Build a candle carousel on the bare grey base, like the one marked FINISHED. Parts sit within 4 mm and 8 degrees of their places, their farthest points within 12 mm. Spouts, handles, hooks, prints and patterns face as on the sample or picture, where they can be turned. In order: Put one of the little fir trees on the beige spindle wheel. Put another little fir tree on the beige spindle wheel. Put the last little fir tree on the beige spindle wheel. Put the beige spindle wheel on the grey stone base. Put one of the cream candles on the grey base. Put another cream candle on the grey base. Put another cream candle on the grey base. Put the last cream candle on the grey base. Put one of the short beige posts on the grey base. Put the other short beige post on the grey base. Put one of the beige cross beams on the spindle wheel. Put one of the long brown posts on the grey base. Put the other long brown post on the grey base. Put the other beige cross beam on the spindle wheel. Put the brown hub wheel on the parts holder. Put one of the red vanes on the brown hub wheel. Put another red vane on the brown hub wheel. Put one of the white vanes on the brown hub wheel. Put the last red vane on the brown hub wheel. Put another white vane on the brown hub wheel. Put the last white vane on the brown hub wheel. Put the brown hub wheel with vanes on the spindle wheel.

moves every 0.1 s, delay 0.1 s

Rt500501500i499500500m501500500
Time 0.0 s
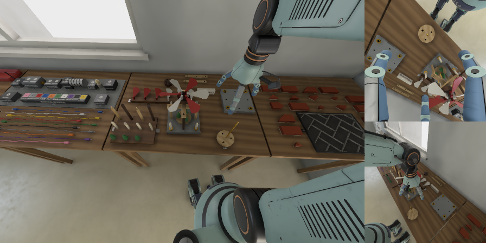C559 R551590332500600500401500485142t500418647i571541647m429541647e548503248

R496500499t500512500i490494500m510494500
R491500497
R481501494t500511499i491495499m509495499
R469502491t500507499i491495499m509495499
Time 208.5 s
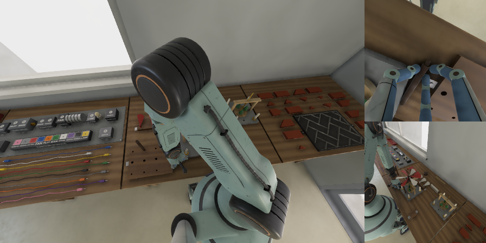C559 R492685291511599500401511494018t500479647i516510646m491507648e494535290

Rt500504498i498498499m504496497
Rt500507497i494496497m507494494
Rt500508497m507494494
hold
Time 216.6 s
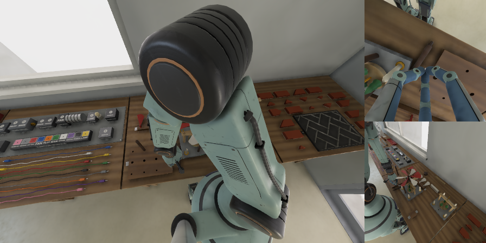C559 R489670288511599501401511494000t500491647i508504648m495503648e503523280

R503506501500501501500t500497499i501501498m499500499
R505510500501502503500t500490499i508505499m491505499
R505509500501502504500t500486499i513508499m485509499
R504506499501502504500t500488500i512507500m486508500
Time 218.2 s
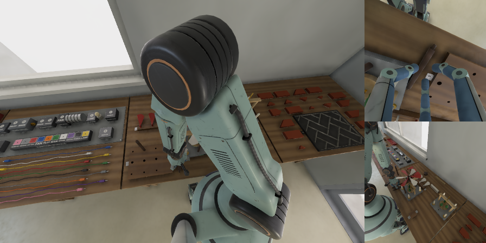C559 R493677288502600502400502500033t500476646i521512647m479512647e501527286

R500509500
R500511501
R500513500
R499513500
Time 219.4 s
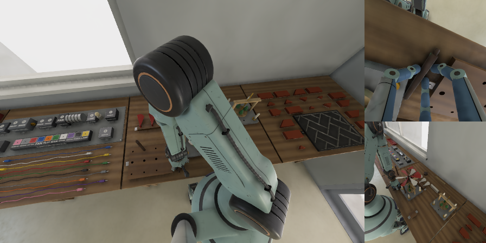C559 R493685288501600502400501500024t500480647i518510647m483510647e495534290

Rt500499500i496497500m505497500
Ri499499499m505496499
Rm505496499
Rm505496499
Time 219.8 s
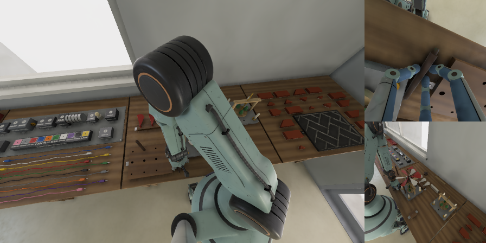C559 R493685288501600502400501500020t500479647i515509647m486509647e495534290

Ri501500500m505496499
hold
Rm505496499
Rm505496499
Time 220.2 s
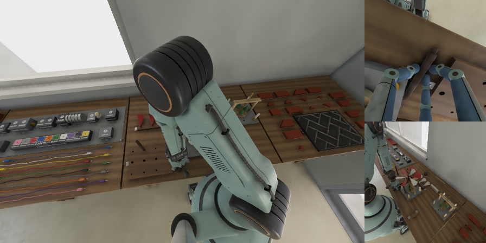C559 R493685288501600502400501500018t500478647i515509646m490507647e495534290

hold
Rt500503499i499500500m502497498
Rt500507497i495497498m506494496
Rt500510496i491495496m509492493
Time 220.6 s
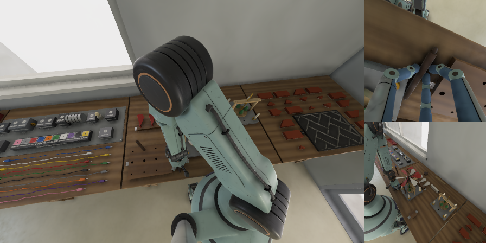C559 R493685288501600502400501500017t500478647i515509646m493507647e495534290

Rt500511496i490495495m510491493
Rt500511496i493496497
Ri496497498
Ri495497497m506492495
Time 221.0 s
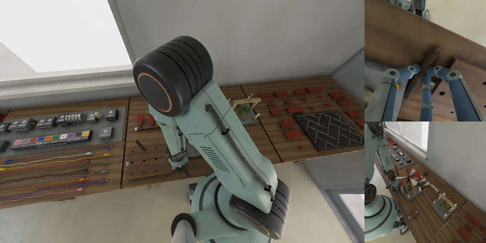C559 R493685288501600502400501500010t500479647i509506644m496506645e495534290

hold
hold
R500497501m507492495
R499494500500500499500
R499493500
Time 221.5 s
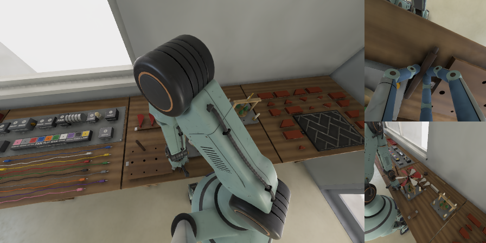C559 R493684288501600502400501500010t500480647i509506644m496506645e496534290

R499494499500500498500
R500495500500500498500
R499495500500500498500
R499496500
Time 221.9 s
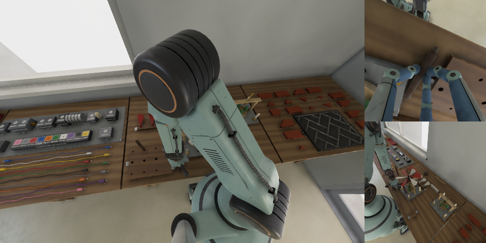C559 R493681288503600502400503500010t500480647i509506644m496506645e497531287

R499497499500500499500
R499496500500500498500
R499496500
R499496499500500498500
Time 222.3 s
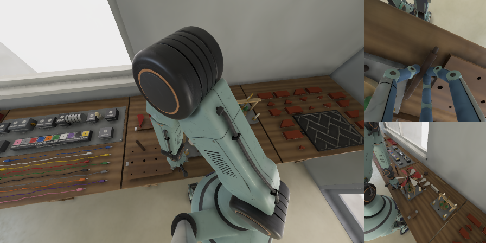C559 R492680288505600503400505500010t500480647i509506644m496506645e497530286

R499495499
R499495500500500498500
R500494500499500497500
R499493500499500497500
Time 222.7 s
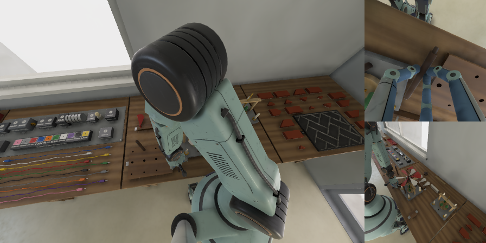C559 R492677288508600502400508500010t500480647i509506644m496506645e498528284

R497491499500500497500
R497488499500500496500
R497485499500500495500
R496483499500500494500
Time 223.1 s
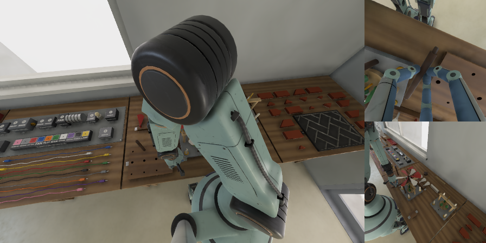C559 R491672288514599503401514500010t500480647i509506644m496506645e501524280

R496483498500500494500
R497489499499500496500
hold
hold
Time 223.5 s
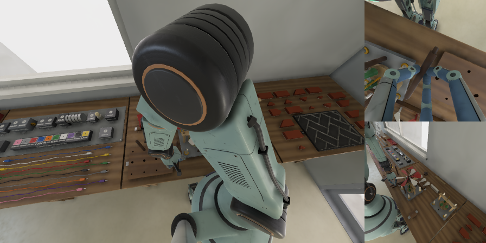C559 R490667287520598502402520500010t500480647i509506644m496506645e502522277

hold
R499497499501497499500
R498494499502494498500
R496491500503491497500
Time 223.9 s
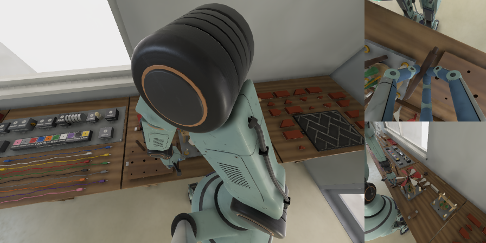C559 R489666287521598504402521496010t500480647i509506644m496506645e502521276

R496490501503488495500
R496489500504485494500
R495488501504482492500
R495488501504480490500
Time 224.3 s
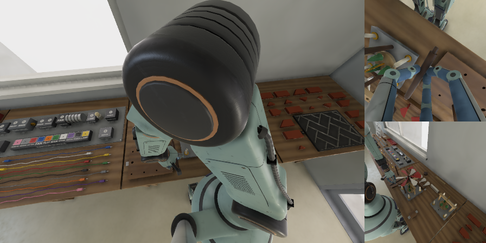C559 R487661288527595515408530476010t500480647i509506644m496506645e501520271

R496489501504479489500
R496490501504479488500
R496490501503479487500
R496491501502480486500
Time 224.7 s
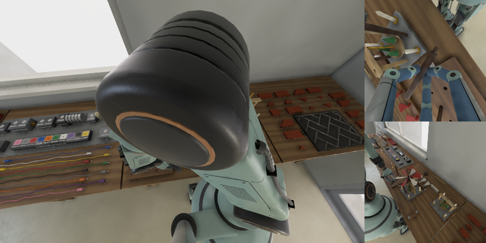C559 R486657288535589528423545454010t500480647i509506644m496507645e499520266

R496491502502480486500
R496492503502481485500
R496493503502481484500
R496493503501482483500
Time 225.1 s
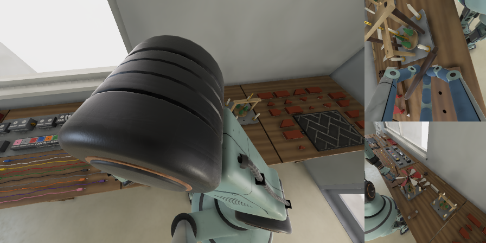C559 R484652290545578544456562435010t500480647i509506644m496507645e493523261

R496494503500483483500
R496494505500483482500
R496495506500484481500
R495496506500485480500
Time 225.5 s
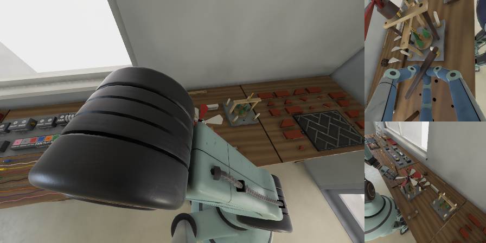C559 R483649293551565556492569428010t500480647i509506644m496507645e486528258

R495497506499486480500
R495498507499486479500
R495498507499487479500
R495499507498488478500
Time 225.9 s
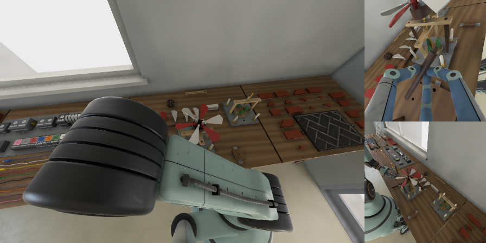C559 R481648296557549566528564429010t500480647i509506644m496507645e479535257

R495500508498489478500
R495501509498491477500
R495501510497491477500
R495502510497492477500
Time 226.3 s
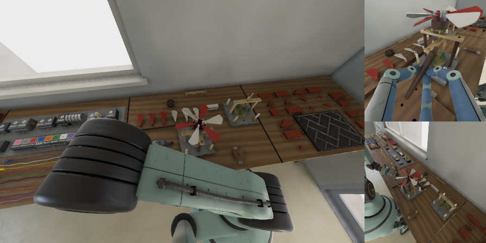C559 R479647300560532573558546433010t500480647i509506644m496507645e472545257

R495502510498493477500
R494502511498494477500
R494503512497495478500
R495504511498497482500
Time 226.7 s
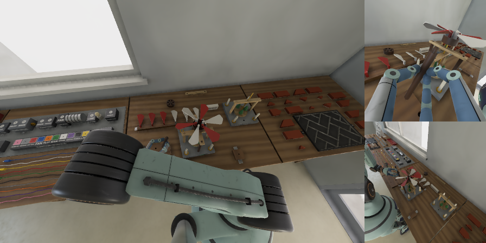C559 R476648305561514578575520437010t500480647i509506644m496507645e466556258

R495504510498498485500
R496505508499498489500
R497506506499499492500
R499506503
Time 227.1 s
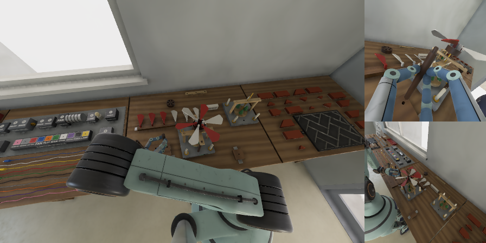C559 R474650308562504579579505438010t500480647i509506644m496507645e463563261

R500506501500499499500
R500504501
hold
R500500500
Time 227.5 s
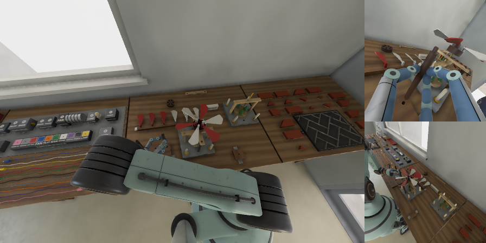C559 R474652309561504579579504439010t500480647i509506644m496507645e462565261

hold
R500501500
R500506499501500499500
R500511499
R499511499501500499500
R500508500
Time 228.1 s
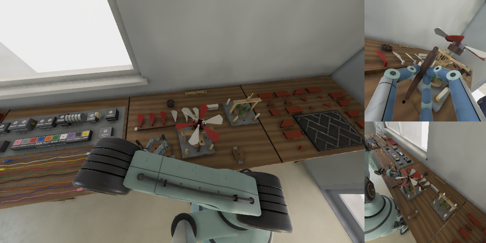C559 R474654308561503579579504439010t500480647i509506644m496507645e461568261

R500507500
R500506500
R500506500
R500506500
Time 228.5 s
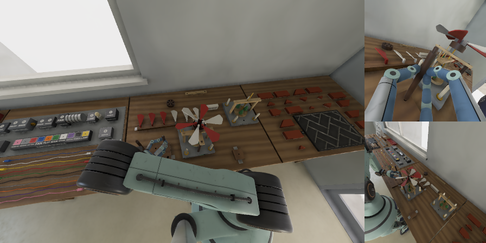C559 R474658308561502579579504439010t500480647i509506644m496507645e460572261

R500505500
R500505500
hold
hold
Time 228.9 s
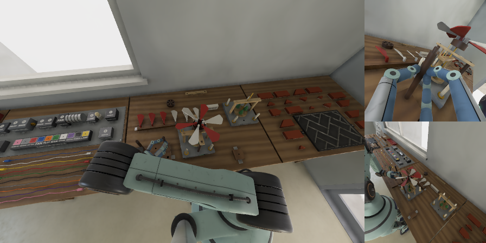C559 R474660308561502579579504439010t500480647i509506644m496507645e460574261

hold
Rt500505498i498498499m504496497
Rt500500499i499500500m501500500
Rt500498500i502501500m498501500
Rt500496500i504502500m496502500
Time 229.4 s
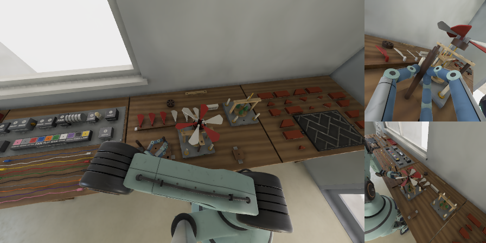C559 R474660308561502579579504439013t500478647i510507644m496507646e460574261

Rt500490500i510505501m484507500
Rt500490500i511506502m479508501
Rt500496500i510505502m484506501
Rt500502500m492502501
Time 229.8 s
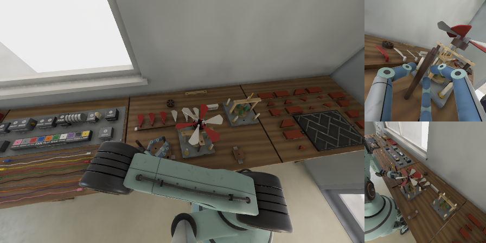C559 R474660308561502579579504439038t500469647i520512646m478514646e460574261

Ri504502501
hold
Rm499500500
hold
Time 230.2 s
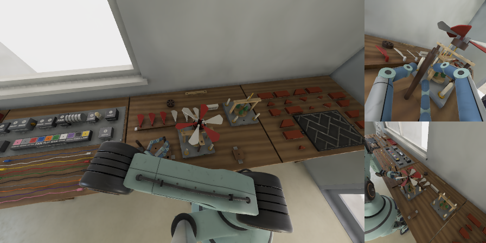C559 R474660308561502579579504439040t500472647i524514646m476514647e460574261

Ri501500500
hold
hold
hold
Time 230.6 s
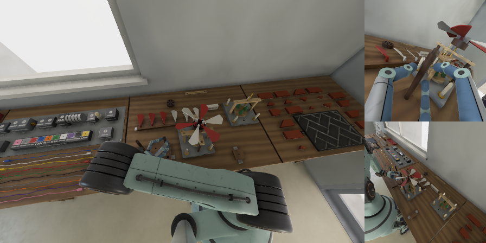C559 R474660308561502579579504439040t500472647i524514646m475514647e460574261

hold
hold
R500493500t500496500i504502500m497502500
R500485500t500492500i506504500m494503500
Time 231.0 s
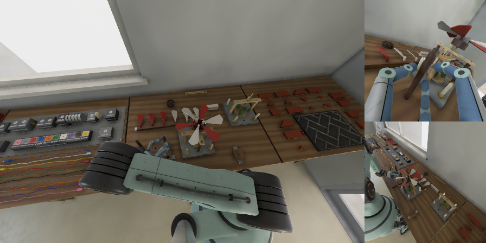C559 R474659308561502579579504439042t500471647i525514646m475515647e460573261

R500472500
R501461500m496502500
R501456500500501502500
R501459499501501507500i501500500
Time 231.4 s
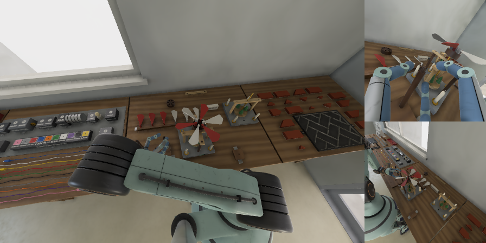C559 R474644308561503579579505439055t500464647i530518647m470518647e465558260

R500471498503502518500
R500484497505503528500
R500490497506505533500
R499493498506507534500
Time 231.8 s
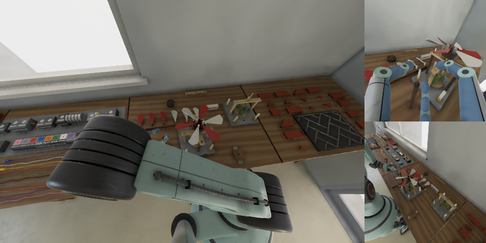C559 R474635308560518578572531438055t500464647i531518647m469518647e472546259

R499494499506509534500
R499494500505511534500
R499494501504513533500
R498495502504514532500
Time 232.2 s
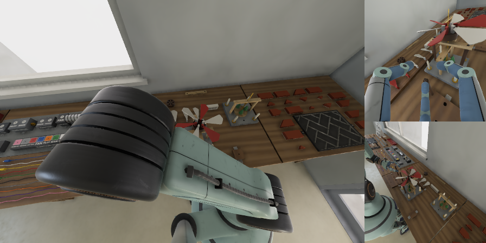C559 R474633307556542572537565434055t500464647i531518647m469518647e482533260

R498496503504516531500
R497497504503518531500
R498498504502519530500
R499498505501520529500
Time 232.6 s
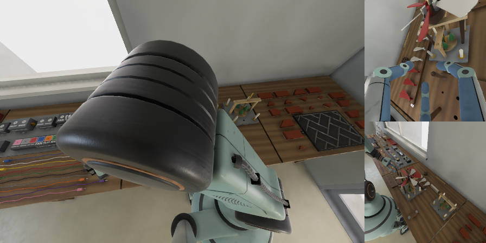C559 R472632308546565560479574436055t500464647i531518647m469518647e496521263

R499499505500522528500
R500501504499524526500
R501502504498525525500
R501503504497526524500
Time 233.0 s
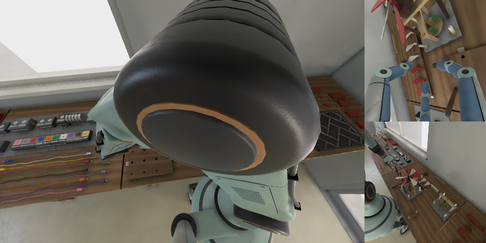C559 R472633310537580547437559449055t500464647i531518647m469518647e504517265

R502503503496526523500
R502503502496528522500
R503504502494529520500
R502505502493529518500
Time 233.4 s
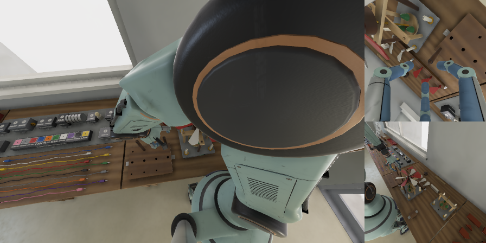C559 R472635310521594527405526485055t500464647i531518647m469518647e515512269

R503505502492530517500
R503505502491530516500
R503505502490528513500
R503506502491524510500
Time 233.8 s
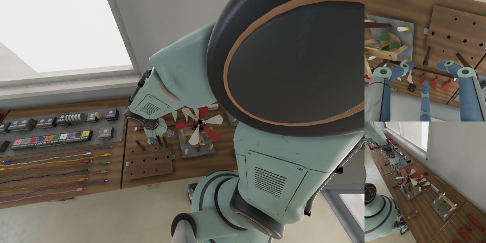C559 R473637311508599511403506522055t500464647i531518647m469518647e519511271

R502505501493518507500
R501504500495511504500
R500502500498505502500
hold
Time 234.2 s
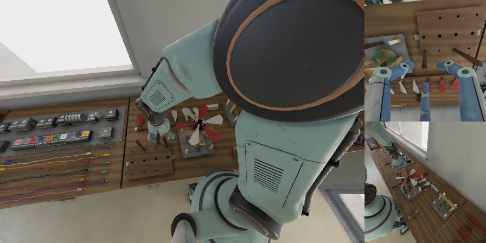C559 R474639311500600500410500544055t500464647i531518647m469518647e521512274

hold
R500505501t500513500i490494500m511494500
R500512502
R500521503t500514500i489494500m511494500
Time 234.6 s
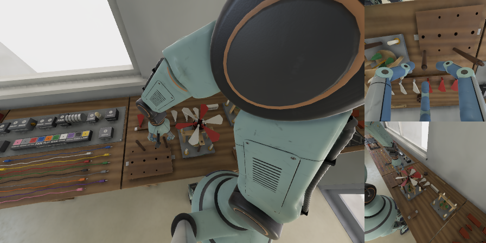C559 R474641311500600501410500544045t500470647i527515647m473515647e521512275

R500528502t500514500i489494500m511493500
R500531501t500506500i489494500m510494500
R500530500t500507499i495497499m505497499
R501523500t500502499i497498499m502499499
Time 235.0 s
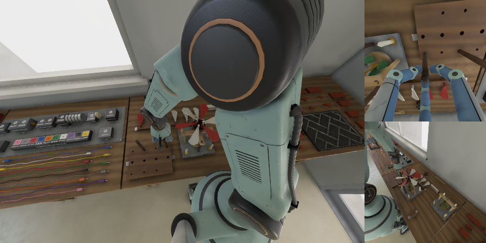C559 R474653312500600500410500544017t500484647i514508647m486508647e514517280

R501516500t500506498i496498498m505497497
R500508500t500508497i491495496m510494495
Rt500510495i488493493m513492493
hold
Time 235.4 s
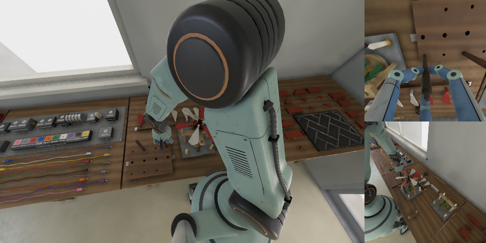C559 R474658312500600500410500544011t500488646i512507646m488507646e510520284

Rm512493494
Ri489494494
Rm512494494
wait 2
R500494500
R500488500
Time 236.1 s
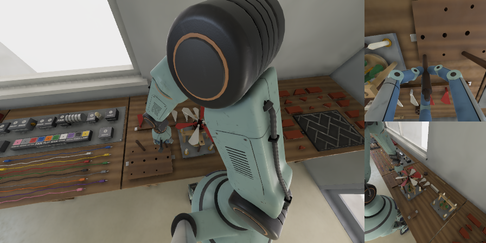C559 R474657312500600500410500544011t500488646i512507646m488507646e511520283

R500485501
R499485503499500500500
R495483511499502500500
R492482521500505500500
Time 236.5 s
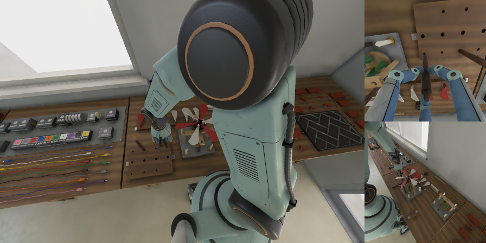C559 R473651314500600500411500545011t500488646i512507646m488507646e514517282

R492478533500508500500i489495494
R493474542500510500500
R499472547500513500500
R507472548500516500500
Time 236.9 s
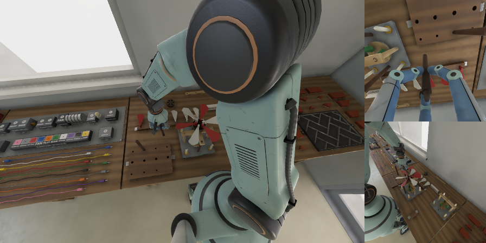C559 R470641328500600500417500556011t500488646i512507646m488507646e516517284

R517475546500518500500
R526478544501519500500
R534481539501520500500
R541483535500522500500
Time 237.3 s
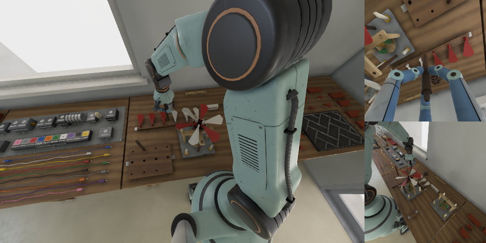C559 R481630350500600500438500579011t500488646i512507646m488507646e523518290

R545487530500523499500
R548489528501524499500
R550491525501525500500t500508496i488496494
R552492523500526500500
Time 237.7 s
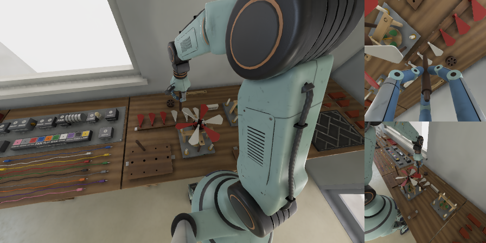C559 R502625362499600500471500596011t500488646i512507646m488507646e532517292

R552494521500526499500
R553496520500526499500
R552497519500526499500
R553497519500526499500
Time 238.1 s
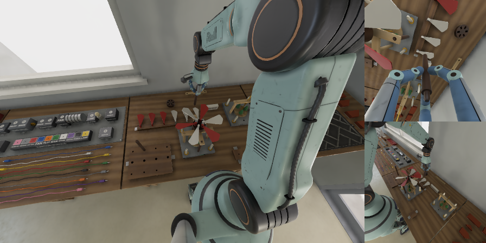C559 R525623371500600500510500600011t500488646i512508646m488507646e540518295

R553498518500526500500m513494493
R554499517501526500500
R554501517501525499500
R555502516500525499500
